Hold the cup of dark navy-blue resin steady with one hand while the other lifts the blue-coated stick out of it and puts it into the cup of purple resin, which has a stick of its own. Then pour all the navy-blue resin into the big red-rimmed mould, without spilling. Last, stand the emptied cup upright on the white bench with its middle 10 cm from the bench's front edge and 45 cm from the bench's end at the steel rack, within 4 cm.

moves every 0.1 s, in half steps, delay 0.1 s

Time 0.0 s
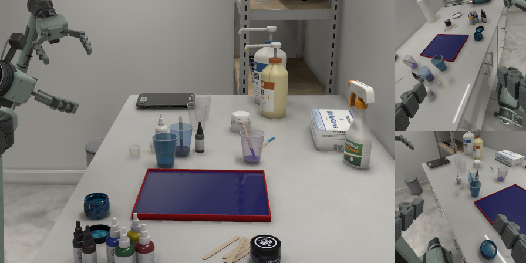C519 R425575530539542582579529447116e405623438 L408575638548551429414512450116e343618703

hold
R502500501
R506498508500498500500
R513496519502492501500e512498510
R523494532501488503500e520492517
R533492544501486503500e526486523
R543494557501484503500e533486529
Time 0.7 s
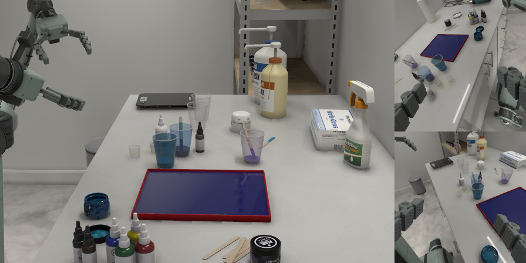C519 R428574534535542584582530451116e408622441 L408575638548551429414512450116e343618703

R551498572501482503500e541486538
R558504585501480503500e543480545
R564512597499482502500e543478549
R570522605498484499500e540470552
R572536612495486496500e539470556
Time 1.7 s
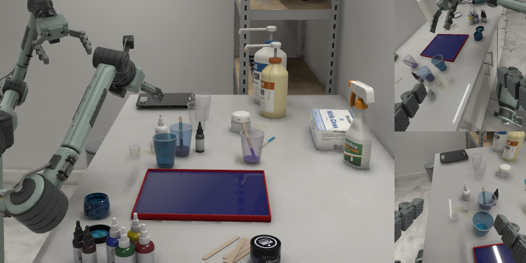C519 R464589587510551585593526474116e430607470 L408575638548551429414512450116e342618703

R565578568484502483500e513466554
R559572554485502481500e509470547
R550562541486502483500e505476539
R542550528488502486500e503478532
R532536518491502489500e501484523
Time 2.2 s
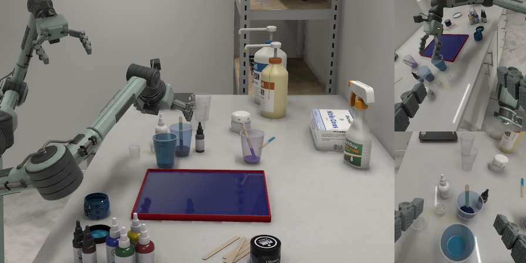C519 R481610605517562577596508473116e434599485 L408575638548551429414512450116e343618703

R522522511494502492500e500488515
R511510504497500495500
hold
hold
hold
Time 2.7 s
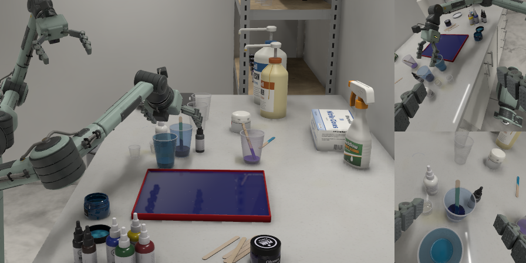C519 R486615607521564574596500472116e435596489 L408575638548551429414512450116e343618703

R499504504500500500466 L513500498499496504500
R500508506 L527500494498492506500
R502512507 L536500490500490508500
R502510507 L539500489499490510500
R503510509 L542500492496488511500e640526499
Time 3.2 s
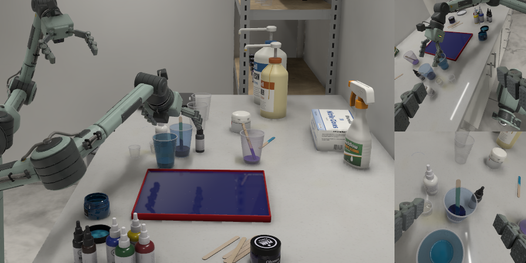C519 R486617609521564574596500472111e435597490 L414575636550553431417507445116e350617704

R503512509 L542500492496488511500e646522489
R504520514 L568498483497480516500
R504528520 L598500474494468525493
R509532524 L609508473491460529500
R507528523 L600516481491454529486
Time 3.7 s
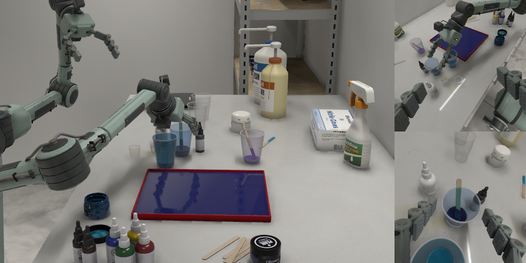C519 R487623613521564574596500472082e436599493 L434575631553560440431489429116e386618699

R504518516 L583520488490452526500
R501512509 L574524491489452522481
L568526496488452519500
R500502500500502500473 L561528498488452519493e511484491
L556530501488450519500e507478492
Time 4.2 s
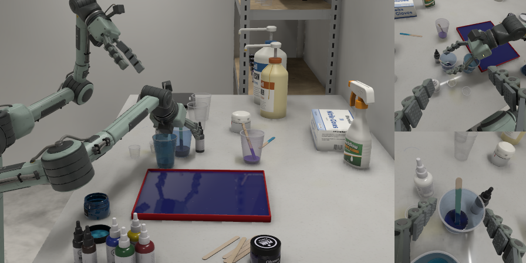C519 R488627616521564574596500472082e438601496 L456581628560569459474469409093e400613693

L554530502488450519488
L552532501488452519500e519482485
L552536501490454520481e517482486
L550538501490456518500e519486485
L551546499491458516469e519492485
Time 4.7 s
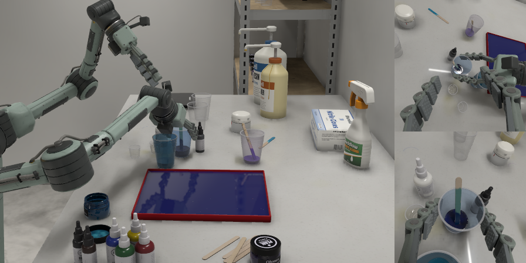C519 R488626616522564573596500471061e437601496 L471590628560577480524459412067e405608689

L544556499493468510500e511502493
L535562496496484505475
L521556498
L513540498498498499500
L507522498
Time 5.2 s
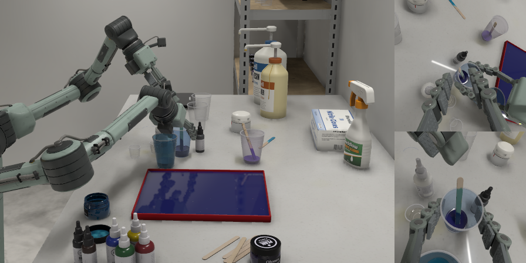C519 R488626616522564574596500471057e437601496 L480605627557581488544458421032e407610687

hold
hold
L508510500502502501497
L517520499502502501496
L522526496
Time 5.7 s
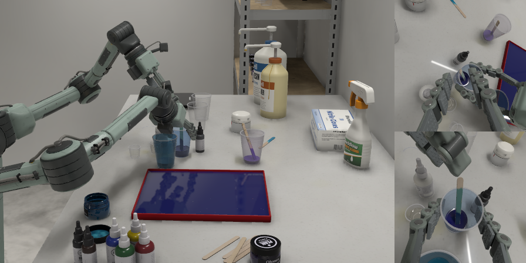C519 R488626616522564574596500471057e437601496 L482608627557581488543458420032e407611688

L521528494
L518526495
L513520498
L506510500
hold
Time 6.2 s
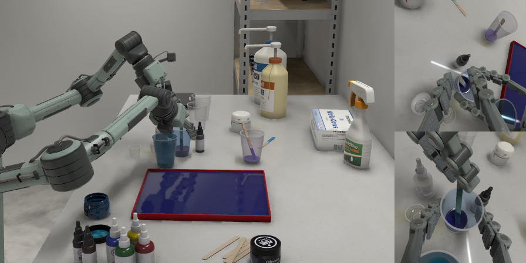C519 R488626616522564574596500471057e437601496 L487615626557581488543458420028e408614687

hold
L500500500499500502472
hold
hold
hold
hold
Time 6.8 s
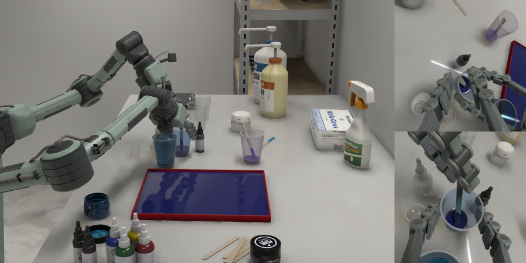C519 R488626616522564574596500471057e437601496 L487615626556582488544458420028e408614687

hold
hold
hold
hold
hold
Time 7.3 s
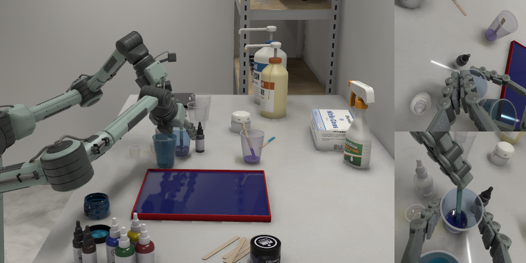C519 R488626616522564574596500471057e437601496 L487615626557582488543458420001e409614687

L502500501
L501492503
L500482506
L500464508
L498448512
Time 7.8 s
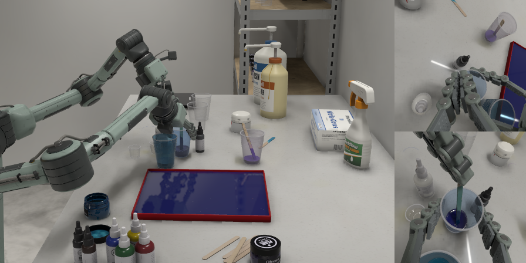C519 R488626616522564574596500471057e437601496 L487613627556582488544458420001e409613687

L500438515
L499434516
L499436516
L500444515
L499460510e498472493
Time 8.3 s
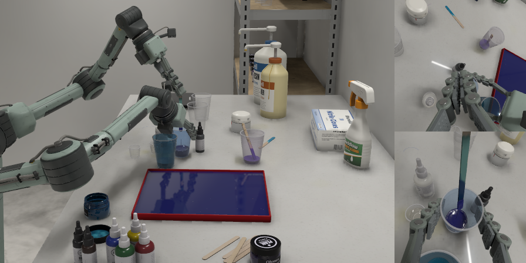C519 R488626616522564574596500471057e437601496 L487596631556582488544458420001e412606683

L500476506e492478500
L501488504
hold
hold
hold
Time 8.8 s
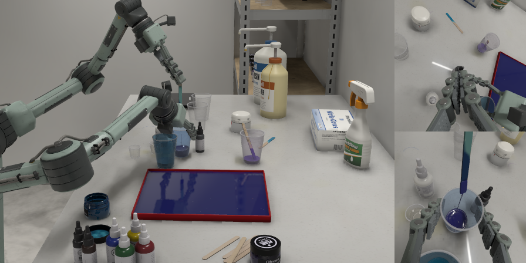C519 R488626616522564574596500471057e437601496 L487590632556582488544458420001e411601682

hold
hold
hold
hold
hold
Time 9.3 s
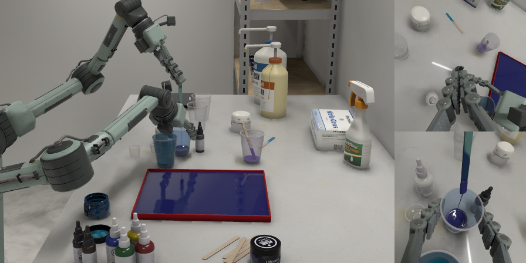C519 R488626616522564574596500471057e437601496 L487590632557582488544458420001e411601682

hold
hold
hold
hold
hold
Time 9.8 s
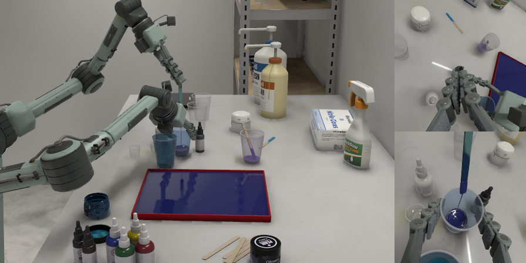C519 R488626616522564574596500471057e437601496 L487590632556582488544458420001e411602682

hold
hold
hold
hold
hold
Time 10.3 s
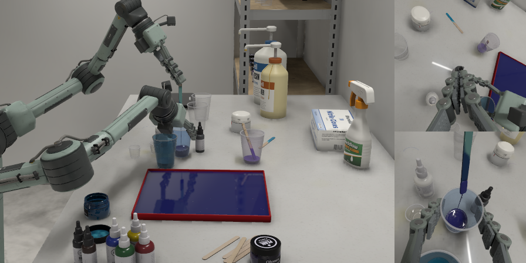C519 R488626616522564574596500471057e437601496 L487590632556582488544458420001e411602682

hold
L510498495503500499500
L524494491505502497500
L545488484507504498500
L561482477508504496500
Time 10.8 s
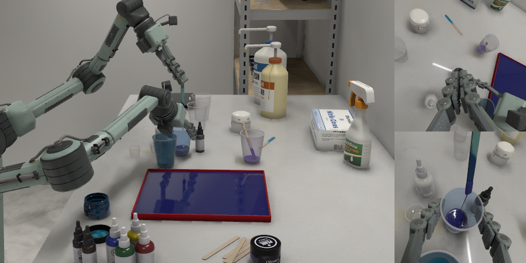C519 R488626616522564574596500471057e437601496 L489589631557581489543459419001e413601680

L576480471510504495500
L585482468513506493500
L590488465513508491500
L592494466513506491500
L592500468511506491500
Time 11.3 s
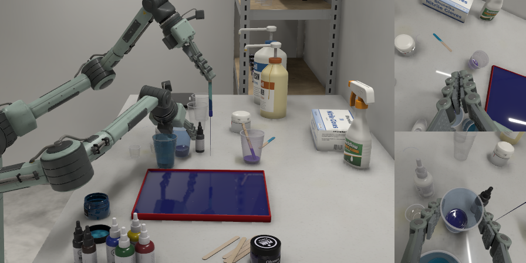C519 R488626616522564574596500471057e437601496 L510585623559581493537466413001e424593664

L590508467511508491500
L582512471511506493500
L571512474511504493500
L550508482508504494500
L530504490506502495500
